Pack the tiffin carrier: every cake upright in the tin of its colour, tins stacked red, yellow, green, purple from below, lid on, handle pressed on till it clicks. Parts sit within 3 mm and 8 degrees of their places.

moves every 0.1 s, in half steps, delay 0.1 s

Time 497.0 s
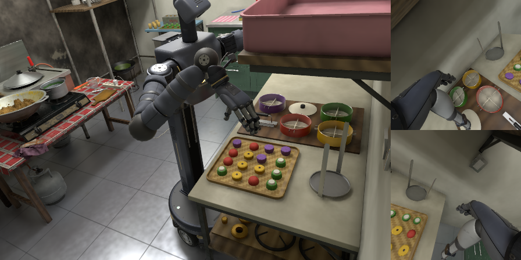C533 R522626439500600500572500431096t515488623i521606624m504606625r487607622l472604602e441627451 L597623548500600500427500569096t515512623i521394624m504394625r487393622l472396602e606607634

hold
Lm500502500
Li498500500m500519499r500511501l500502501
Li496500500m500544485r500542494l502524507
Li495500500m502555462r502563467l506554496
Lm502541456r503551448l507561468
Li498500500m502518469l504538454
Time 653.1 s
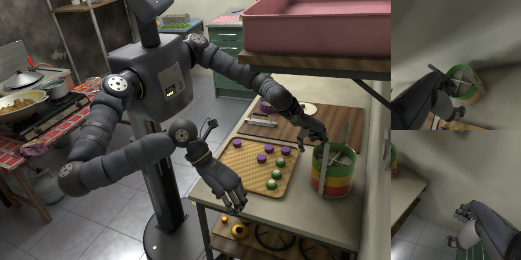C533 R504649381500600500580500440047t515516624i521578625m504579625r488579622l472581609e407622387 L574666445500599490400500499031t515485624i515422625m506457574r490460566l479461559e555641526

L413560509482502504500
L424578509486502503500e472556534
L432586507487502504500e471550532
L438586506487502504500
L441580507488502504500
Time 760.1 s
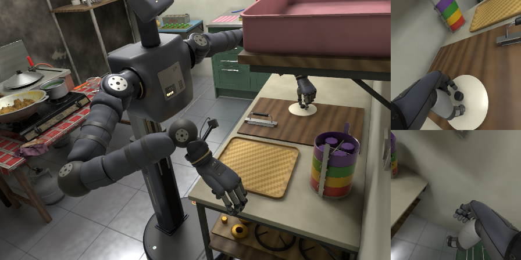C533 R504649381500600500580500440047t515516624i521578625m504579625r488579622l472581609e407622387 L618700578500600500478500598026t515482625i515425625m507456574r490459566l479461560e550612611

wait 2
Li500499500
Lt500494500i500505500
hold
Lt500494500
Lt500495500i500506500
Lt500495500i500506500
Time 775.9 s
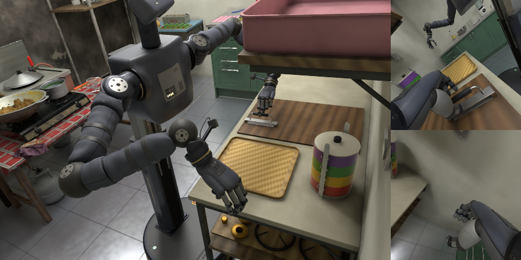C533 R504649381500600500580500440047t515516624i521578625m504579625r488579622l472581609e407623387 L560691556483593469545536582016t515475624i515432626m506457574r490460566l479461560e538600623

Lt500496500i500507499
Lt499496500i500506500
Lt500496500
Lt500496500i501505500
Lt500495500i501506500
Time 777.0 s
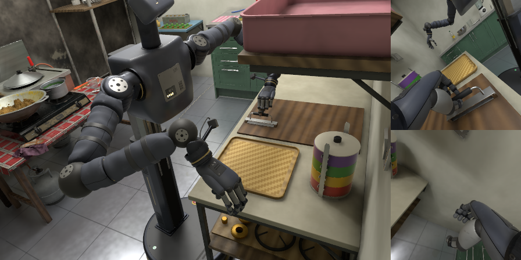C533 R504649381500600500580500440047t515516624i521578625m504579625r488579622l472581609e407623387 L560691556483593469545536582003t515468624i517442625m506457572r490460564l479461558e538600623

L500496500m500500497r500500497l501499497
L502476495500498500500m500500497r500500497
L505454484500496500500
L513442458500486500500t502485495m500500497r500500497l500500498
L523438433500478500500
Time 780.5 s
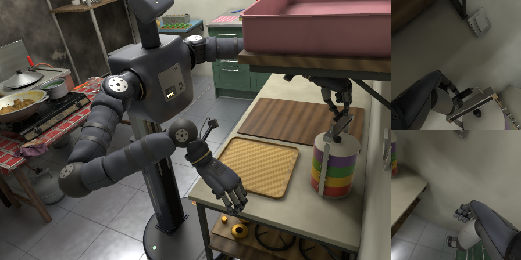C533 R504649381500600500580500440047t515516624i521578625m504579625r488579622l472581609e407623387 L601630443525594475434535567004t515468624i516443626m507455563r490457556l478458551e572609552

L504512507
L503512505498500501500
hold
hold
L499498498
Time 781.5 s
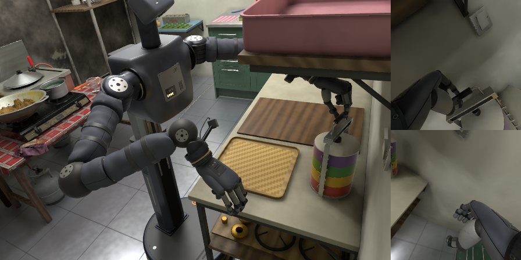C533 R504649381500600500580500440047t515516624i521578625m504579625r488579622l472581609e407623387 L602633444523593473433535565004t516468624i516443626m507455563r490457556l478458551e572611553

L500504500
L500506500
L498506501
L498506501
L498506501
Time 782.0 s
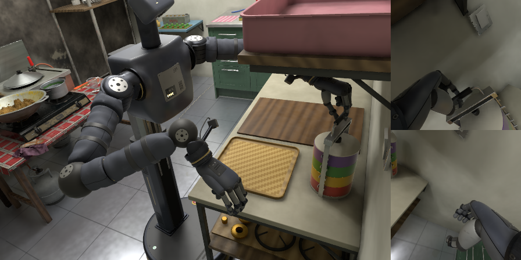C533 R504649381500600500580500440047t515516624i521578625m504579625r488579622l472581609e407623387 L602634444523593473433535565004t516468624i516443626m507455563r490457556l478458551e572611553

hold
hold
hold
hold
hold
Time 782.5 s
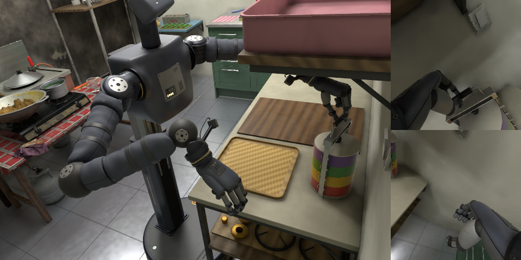C533 R504649381500600500580500440047t515516624i521578625m504579625r488579622l472581609e407623387 L602635444523593473433535565004t516468624i516443626m507455563r490457556l478458551e572612553

L501498502
hold
hold
hold
L498504501
L498510501
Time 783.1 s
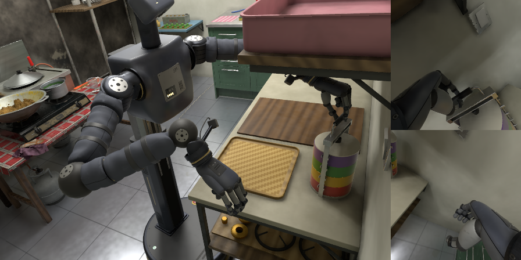C533 R504649381500600500580500440047t515516624i521578625m504579625r488579622l472581609e407623387 L602635444523593473433536565004t516468624i516443626m507455563r490457556l478458551e571612553

L498512501
L500510500
L500506500
hold
hold
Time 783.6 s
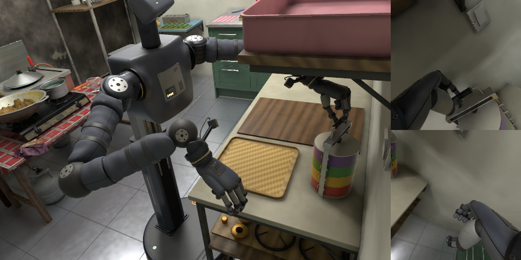C533 R504649381500600500580500440047t515516624i521578625m504579625r488579622l472581609e407623387 L602637444523593473433536565004t515468624i516442626m507455563r490457556l478458551e571613554

Lt501492498i501507498
Lt500501500i500501500
Lt500502500i500499500
Lt500503500i500498500
L501502502t500503500i499496500
Lt500506500i499491499m500500502r500501502l500501501
Lt500503500m500501505r500504503l500500503
Li500495499m500501504r500501505l500501504
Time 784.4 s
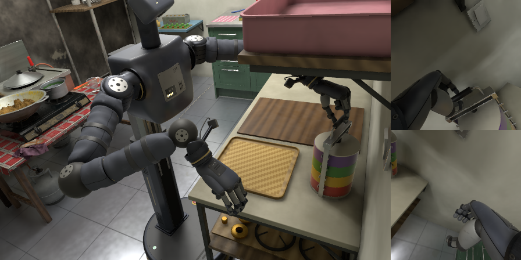C533 R504649381500600500580500440047t515516624i521578625m504579625r488579622l472581609e407623387 L602638444523593473433535565013t515474624i515435626m507455564r490458557l478459551e571613554

Li500499500m500501507r500501504l501502506
Lr500499505
L505506506m500500505r500501505l500501502
L517518516l500500502
L519528520m500500502r500500502
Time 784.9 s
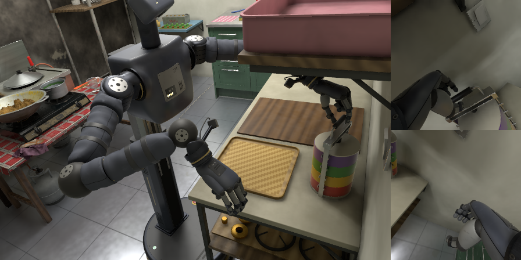C533 R504649381500600500580500440047t515516624i521578625m504579625r488579622l472581609e407623387 L603638445523593473433535565014t515474624i515432625m507457573r490460564l478461558e571614555

L511534513r500500501
L504536504
L501534502e499508503
L501538502m499500502
Lm499500503
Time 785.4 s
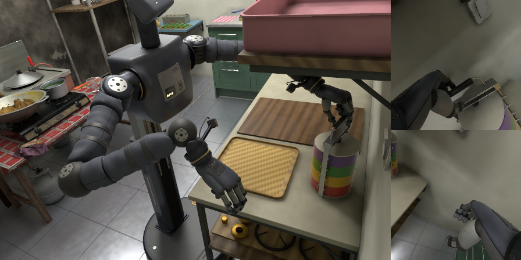C533 R504648381500600500580500440047t515516624i521578625m504579625r488579622l472581609e407623387 L605643447524593472434537565015t515474624i515432625m507455572r490460566l478460559e571615557

L503520501
L503492501
L496478491
L480480477m500502502
L462492463m500501500
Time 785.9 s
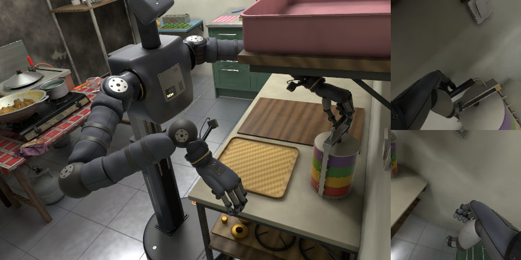C533 R505649381500600500580500440047t515516624i521578625m504579625r488579622l472581609e407623387 L604641446523593473433535565015t515474624i515432625m506456574r490460566l478460559e571614555

L454500456
L462510463
L479522479
L493530495
L498532501e498508501
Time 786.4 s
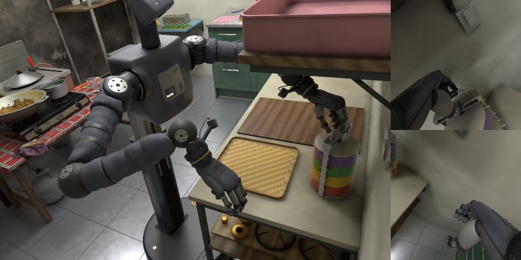C533 R504649381500600500580500440047t515516624i521578625m504579625r488579622l472581609e407623387 L596643438524593472433536565014t515474624i515433625m506456573r490460566l478460559e570617548

L498538501
Lm500501502
L500522500m500501502
L500492500m500502503
L508476507m501503503
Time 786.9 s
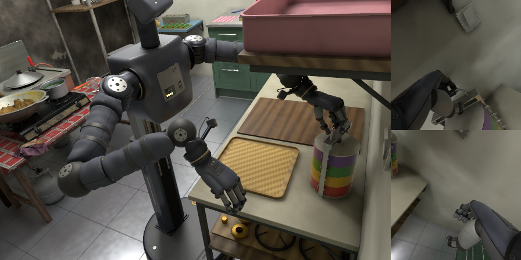C533 R504649381500600500580500440047t515516624i521578625m504579625r488579622l472581609e407623387 L595643438523593473433535565015t515474624i515433625m506455574r490460566l478460559e571616548

L520472519
L528478531m500500499
L528484531
L522490522
L512496510
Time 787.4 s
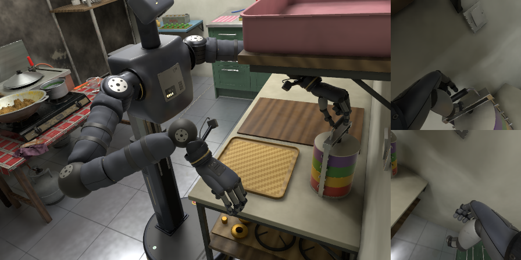C533 R504648381500600500580500440047t515516624i521578625m504579625r488579622l472581609e407623387 L601638444523593473433536565014t515474624i515433625m506457574r490460566l478460559e571613553

hold
hold
hold
Lt500495500i500505500
L500500500
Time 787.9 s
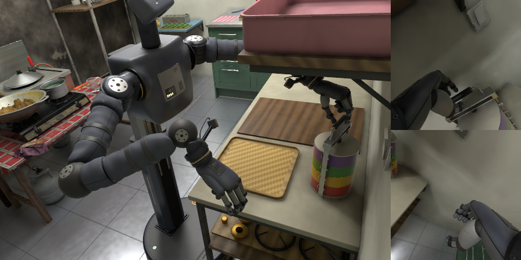C533 R504649381500600500580500440047t515516624i521578625m504579625r488579622l472581609e407623387 L602638444523593473433535565013t515473624i515434625m506457574r490460566l478460559e571613554

Lt500495500i500505500
Lt500496500i501505500
Lt500496500i501505500
Lt500501500i501505500
Lt500498499i500502499
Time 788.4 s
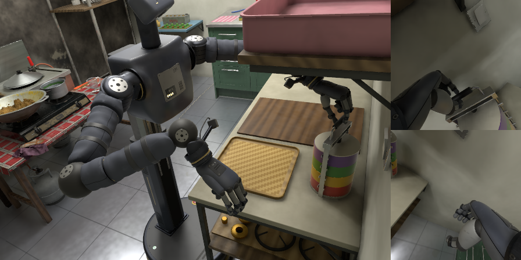C533 R504649381500600500580500440047t515516624i521578625m504579625r488579622l472581609e407623387 L602638444523593473433535565005t515469625i516440626m506457574r490460566l478460559e571613554

Lt500495498i500505498m500500498r500500499l501500499
Li500504498m500500497r500500497l501500498
Lt500494499m500500497
L498498501m500500497r500500497l500500498
L500494500t501495499m500500497r500499498l500500498
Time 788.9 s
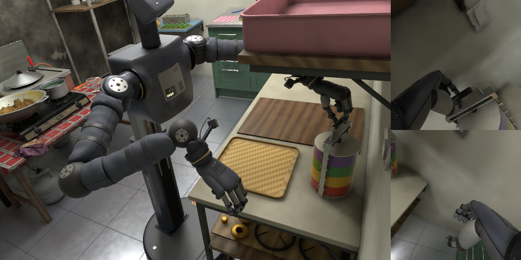C533 R504649381500600500580500440047t515516624i521578625m504579625r488579622l472581609e407623387 L602638444523593473433535565004t515468624i516441625m506456571r490460563l479460557e571613554

L500492500i501505499
L499490498
L499490498
hold
L500498500t501494499i500501500r499500499
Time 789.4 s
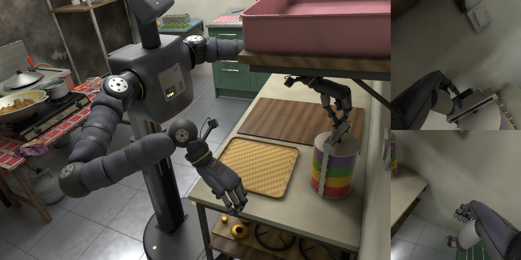C533 R504649381500600500580500440047t515516624i521578625m504579625r488579622l472581609e407623387 L602636444523593473433535565003t515468624i516444625m506456569r490459562l479460555e571613553

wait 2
Lt500497499
Lt500501500r501500500
Lt500502500i500499500
Lt500503500i500497500
Lt500504500i499495500
Lt500508500i499490500m500500501r500500502l500500501
Lt500511500i499485501m500500502l500500502
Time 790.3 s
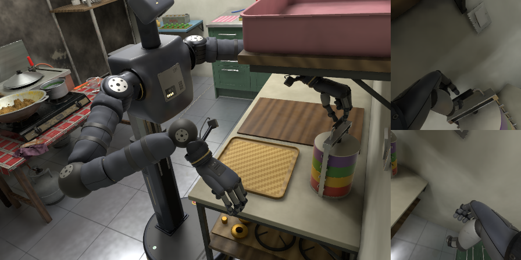C533 R504649381500600500580500440047t515516624i521578625m504579625r488579622l472581609e407623387 L602636444523593473433535565008t515472625i516440625m506456569r491459561l479460555e571613553

Lt500508500m500500502r499500502
Lm500500502r499500502l500500502
Li500497500m500500502l500500502
Lm500500503r500500502
Lm500500503
Ll501500501
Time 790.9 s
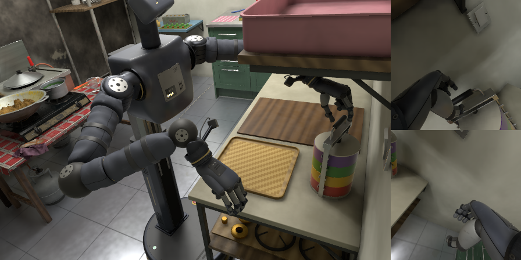C533 R504649381500600500580500440047t515516624i521578625m504579625r488579622l472581609e407623387 L602636444523593473433535565025t515481625i515426626m506457574r490459565l478461559e571613553

Lr500500501
L498490505
L497474513
L491472536e503482532
L480488568e500486567
L475502588
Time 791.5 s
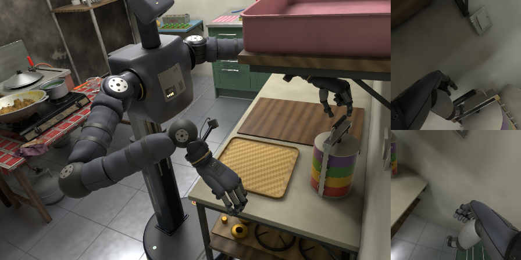C533 R504649381500600500580500440047t515516624i521578625m504579625r488579622l472581609e407623387 L600632449523593473433536565025t515481625i515426626m506457574r490459566l479461560e572610561

L474506596
L476506583
L482504558
L489502532
hold
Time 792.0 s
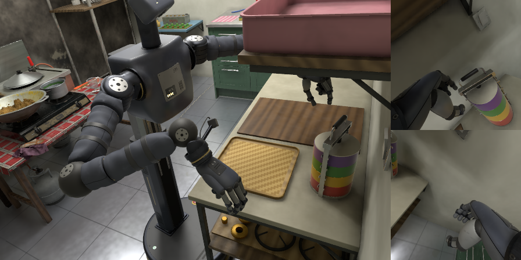C533 R504648381500600500580500440047t515516624i521578625m504579625r488579622l472581609e407623387 L594633470524593473433536565025t515481625i515426626m506457574r490459566l479461560e568610579

L499502503
hold
hold
hold
hold
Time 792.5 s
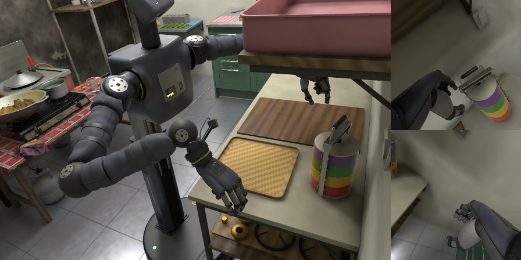C533 R504649381500600500580500440047t515516624i521578625m504579625r488579622l472581609e407623387 L594633470523593473433535565025t515481625i515426626m506457574r490459566l479461560e568610580

hold
hold
hold
hold
hold
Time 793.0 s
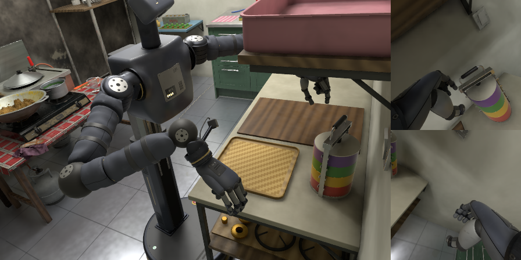C533 R504649381500600500580500440047t515516624i521578625m504579625r488579622l472581609e407623387 L594633470523593473433535565025t515481625i515426626m506457574r490459566l479461560e568610580

done
